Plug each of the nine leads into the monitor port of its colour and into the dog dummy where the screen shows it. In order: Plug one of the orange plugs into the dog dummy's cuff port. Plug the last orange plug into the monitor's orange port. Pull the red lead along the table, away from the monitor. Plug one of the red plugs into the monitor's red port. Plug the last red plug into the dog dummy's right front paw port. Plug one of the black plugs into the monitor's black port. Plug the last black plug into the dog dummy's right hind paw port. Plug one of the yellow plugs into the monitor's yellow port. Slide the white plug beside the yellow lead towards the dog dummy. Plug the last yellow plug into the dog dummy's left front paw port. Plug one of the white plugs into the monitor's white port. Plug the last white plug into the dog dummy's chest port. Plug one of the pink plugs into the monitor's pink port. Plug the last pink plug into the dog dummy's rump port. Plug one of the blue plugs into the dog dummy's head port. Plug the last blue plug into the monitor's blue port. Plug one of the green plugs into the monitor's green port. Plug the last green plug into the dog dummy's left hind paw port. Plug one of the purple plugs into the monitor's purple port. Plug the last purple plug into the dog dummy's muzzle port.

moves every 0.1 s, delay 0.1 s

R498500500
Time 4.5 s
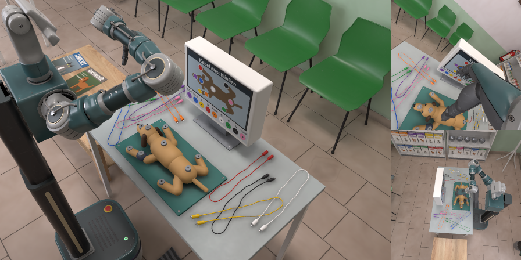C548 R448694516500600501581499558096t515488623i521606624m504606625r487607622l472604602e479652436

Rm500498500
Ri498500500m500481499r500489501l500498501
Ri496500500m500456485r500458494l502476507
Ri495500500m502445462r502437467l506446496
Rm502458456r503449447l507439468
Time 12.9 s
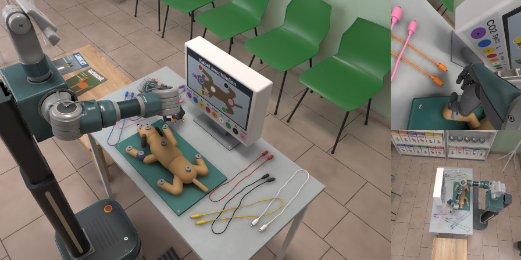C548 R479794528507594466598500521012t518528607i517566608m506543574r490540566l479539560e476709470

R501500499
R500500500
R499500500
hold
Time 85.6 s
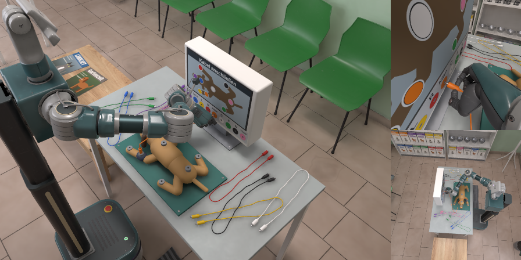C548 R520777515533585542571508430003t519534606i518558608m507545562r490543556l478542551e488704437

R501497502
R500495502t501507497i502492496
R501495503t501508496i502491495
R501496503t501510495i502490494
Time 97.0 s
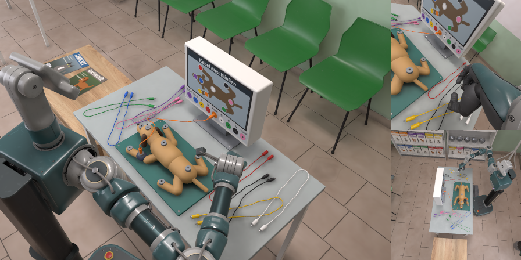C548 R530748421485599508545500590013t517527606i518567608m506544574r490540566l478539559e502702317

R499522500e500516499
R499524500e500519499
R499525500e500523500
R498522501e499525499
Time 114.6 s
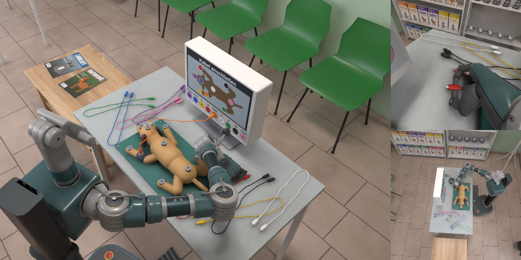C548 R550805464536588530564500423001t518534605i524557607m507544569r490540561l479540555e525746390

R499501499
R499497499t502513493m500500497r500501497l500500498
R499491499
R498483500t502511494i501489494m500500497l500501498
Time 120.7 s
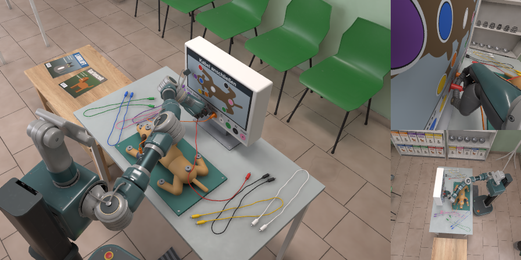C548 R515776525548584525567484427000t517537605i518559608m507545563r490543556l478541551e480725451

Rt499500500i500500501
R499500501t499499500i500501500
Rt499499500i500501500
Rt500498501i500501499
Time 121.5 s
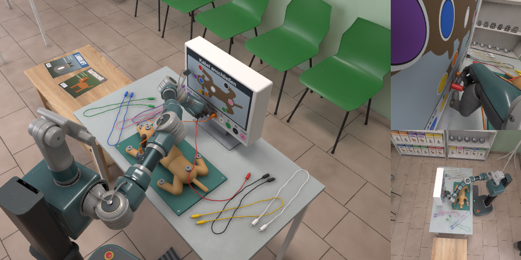C548 R515776525547584525567484427007t516532605i518564608m507545563r490543556l478541551e480725451

Rt501499500m500499505r500500503l500500503
Ri500499500m500499506r500499503l500499503
Rt502498501m500500506r500498507l501498505
Rt501499501m500500506l500499503
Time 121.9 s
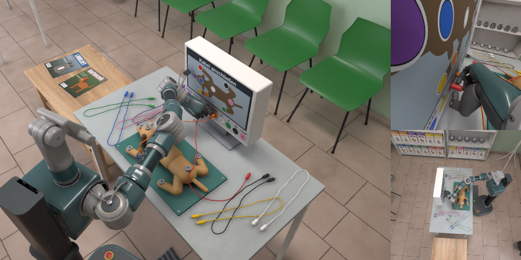C548 R515776525547584525567484427008t517531605i518564608m507544569r490541560l478540555e480725451

Rm500500505r500500504l500500503
Rm500500502r500500502l500500502
Rm500500503r500500502
hold
Rm499500503l501500501
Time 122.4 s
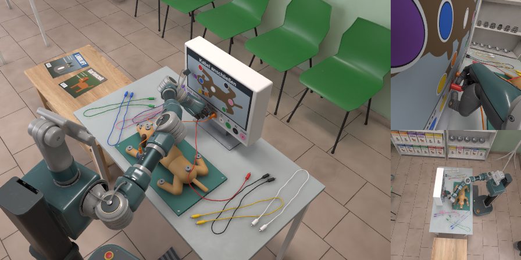C548 R515776525547584525567484427008t517531606i518564608m507543572r490540565l478540558e480725451

R499501498m499500503
hold
R499500499l500499501
R497497498m500501502
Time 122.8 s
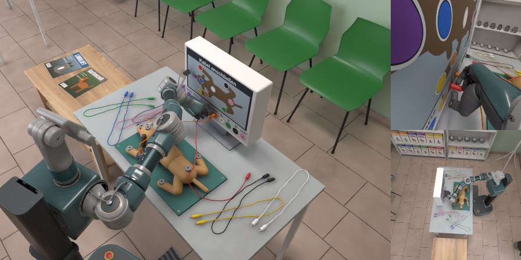C548 R515776525547584525567484427008t517531606i518564608m506543574r490540566l479540559e480724451

R493487495
R491474490
R494462484501498501500m500500499
R503461475501497502500t500497500i499503500
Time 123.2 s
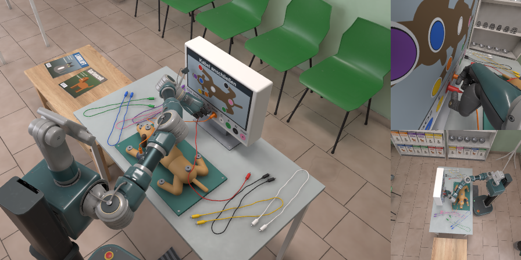C548 R513771523547584525567484427008t517531606i518564608m506544575r490540566l478539560e482720449

R515472464501496502500
R524486456501496502500
R528494453500496503500
R528496453500496503500
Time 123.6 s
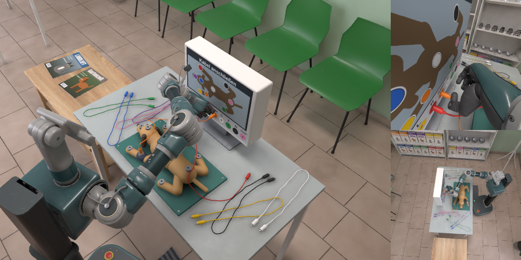C548 R520759508543585530572488432013t517528606i517567608m506543574r490540566l478539560e501707430

R527497453500496502500
R527498452501497502500
R527500452501497502500
R528502452500496502500
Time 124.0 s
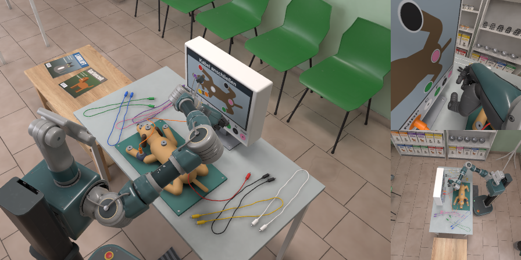C548 R530758491539586533575490435013t517528606i517567608m506543574r490540566l478539560e511705413

R528504453500496502500
R527507453500496503500
R526512455500496503500
R525519457501496502500
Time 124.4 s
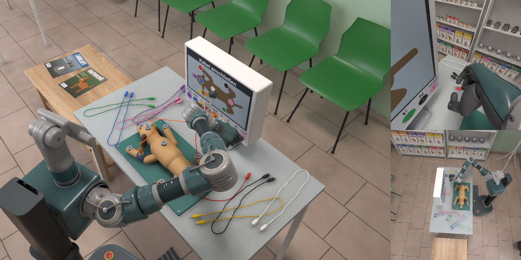C548 R542760471534587536579494440013t517528606i517567608m506543574r490540566l478539560e521707390

R522527461501497502500
R519535466500497502500e507531458
R514544475500496502500e505533470
R509548482500496502500e503530479
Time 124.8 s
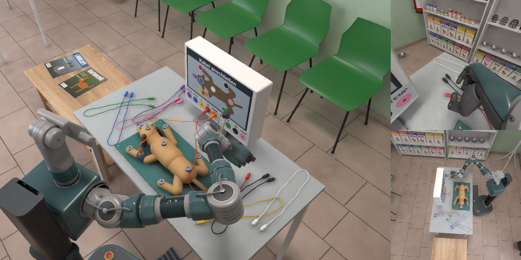C548 R553773454529588538583497445013t517528606i517567608m506543574r490540566l478539560e525721367

R506545487501497502500e501522486
R504538490501497501500e501518490
R502530494e501511495
R501522496500499501500
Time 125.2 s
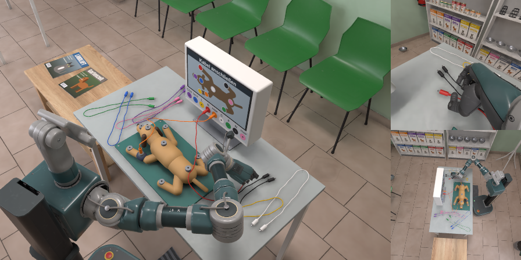C548 R556790449525588540586499448013t517528606i517567608m506543574r490540566l478539560e526727363

R500511499
R499502499
hold
hold
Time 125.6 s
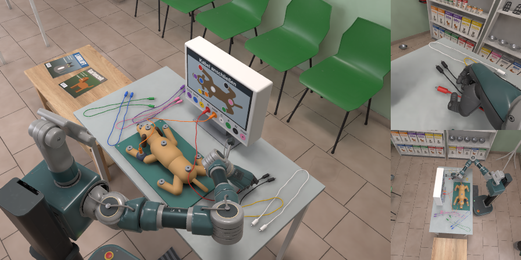C548 R557796448524588540586500449013t517528606i517567608m506543574r490540566l478539560e526729363

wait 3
R499498501
hold
R499499500
hold
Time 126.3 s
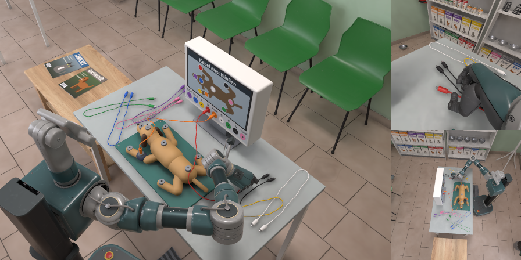C548 R557796449524588540586500449013t517528606i517567608m506543574r490540566l478539560e526729364

hold
R501502504
R505505510
R507509515500499499500
R508513516
R505516511
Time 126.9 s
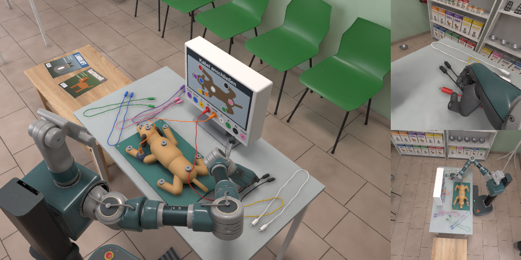C548 R559799453524588540586500450013t517528606i517567608m506543574r490540566l478539560e526729370

R502515504500500500500
R500512500
R499509499
R498505500
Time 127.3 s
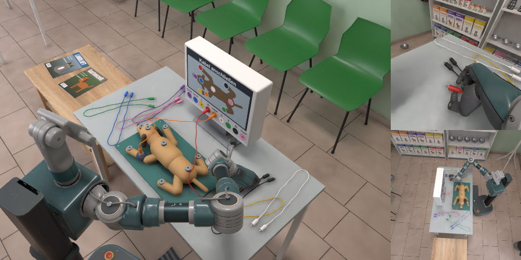C548 R560805455524588540586500450013t517528606i517567608m506543574r490540566l478539560e527731373

R498503499
hold
Rt500503501i501496500
Rt500504501i501495500
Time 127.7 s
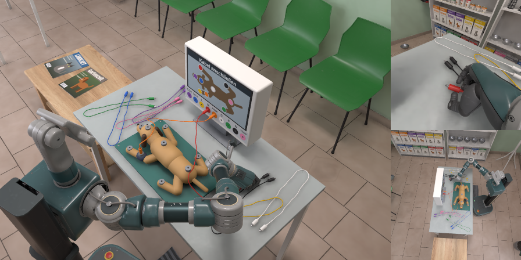C548 R560805455524588541587500450012t518528606i517567607m506543574r490540566l478539560e527731373

hold
Ri500495500
Rt499502500i500495500
hold
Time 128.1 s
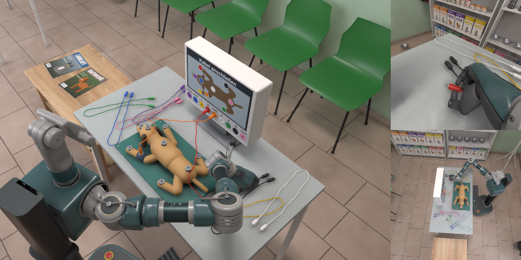C548 R560805455524588541587500450007t518531606i518562608m506543574r490540566l478539560e527731373

Rt499503500i500495500
Rt499498500
Rt500502499i501497499
Rt500508497i501492496m500500497r500500498l501501498
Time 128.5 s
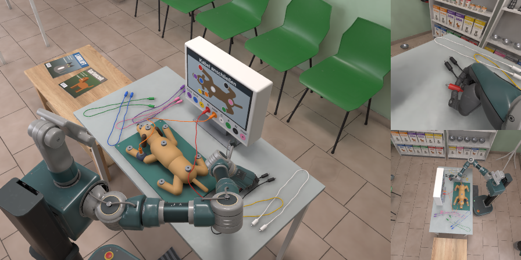C548 R561805455524588541586500450004t518532606i518558608m506543574r490540566l478539560e527731373

Rt501514494i502488493r500500497
Rt501514493i503487492m500500497l501501497
Ri503487493m500500497r500500497
Rm500500497r500500497l501500498
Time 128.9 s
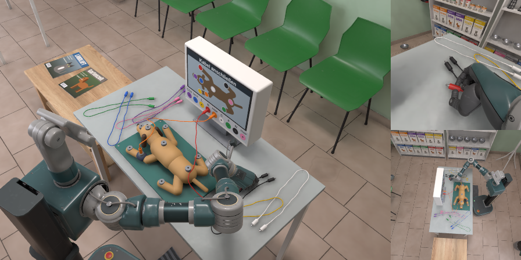C548 R561805455524588540586499450001t518535605i518557607m506543571r490540563l479540557e527731373

Rt501513493m500500497l500500498
Rm500500497r500500497l500500498
hold
R498500500t501513493i503486493m500500497r500501497l500501498
R498496500
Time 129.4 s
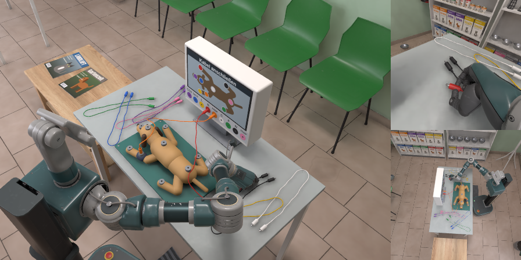C548 R560805455524588540586499450001t518535605i518558607m506543566r490540559l479540554e527731373

R498490499m500500497r500501498l500501498
R497482498m500501498r500501498l500501498
R496472497500499501500t500509496i502490495
R493458495497496502500t500506498i501493497m500501499r500501499e497486484
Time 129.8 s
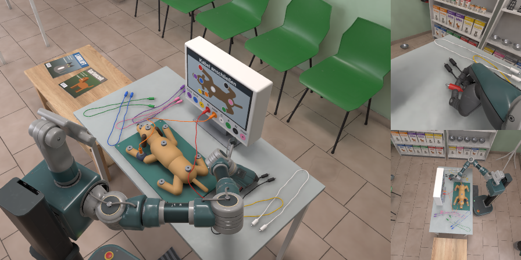C548 R560802455524588540586500450001t518535606i518557608m506544563r490541557l478541552e527730371

R491447492494493503500r500501499
R489442490492491504500t501507497
R488443489491490504500t501509495i502491495
R487444489490490504500t501511494i502490494
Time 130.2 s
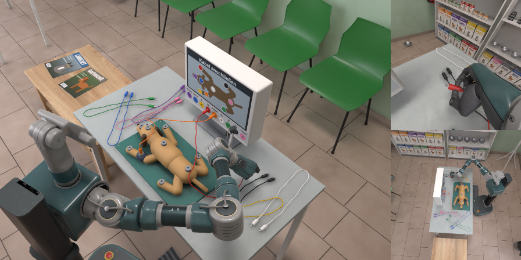C548 R557782452517592536590500457002t518534606i518557608m506545563r490543556l478542551e525725363

R486445489490489503500t501512494i502488494
R485445489490489503500t502513493i503487493
R484445489490490503500t502515492i503486492e496483496
R483444493490490503500e496478503
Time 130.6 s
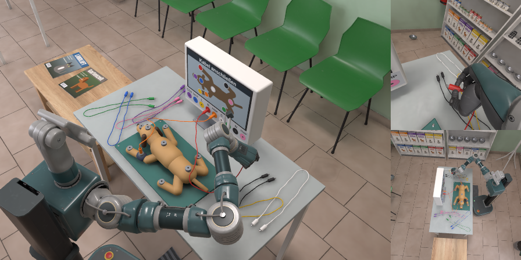C548 R551759446508597525596499472002t517534606i518557608m506545563r490543556l478542551e524720359

R481444498490489502500e496476509
R479446504490489501500e495474516
R478447510490490501500t501510495i502491495e493469522
R476449517489490501500t500507497i501494497r499501500e488461527
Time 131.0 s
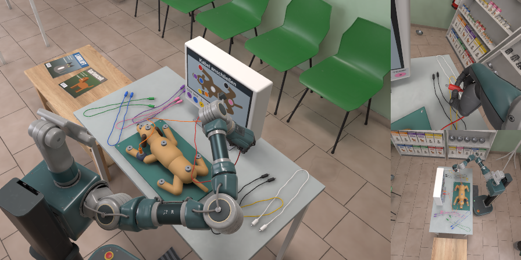C548 R543734445502600510599499489002t518534606i518557608m506545563r490543556l478542551e521707364

R475451523489490500500t501507497e483455530
R474455528490490500500e477454533
R474458533490490499500e475459537
R474463538490489499500e471462542
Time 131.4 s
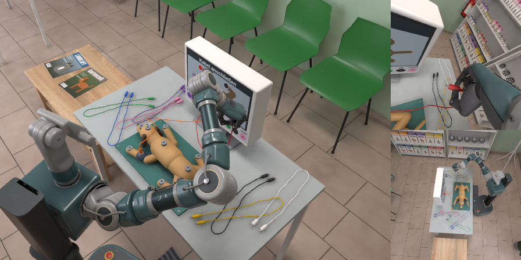C548 R534717453501600496600499502002t518534606i518557608m506545563r490543556l478542551e515692375

R474467542490489499500e469467545
R474471544491490498500e468476549
R472475546491490498500e468485552
R470482547491489497500t501508496i502492496e467491554
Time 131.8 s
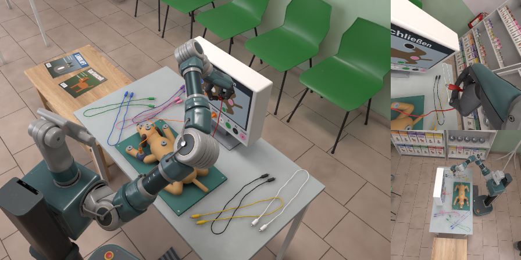C548 R523703469504598482599499517002t518534606i518557608m506545563r489543556l478542551e501678394

R467488548491489497500t501507496i502493496e465496553
R465497547491489496500i501493496
R463506544491490496500
R463518540491490496500t501508496i501492496
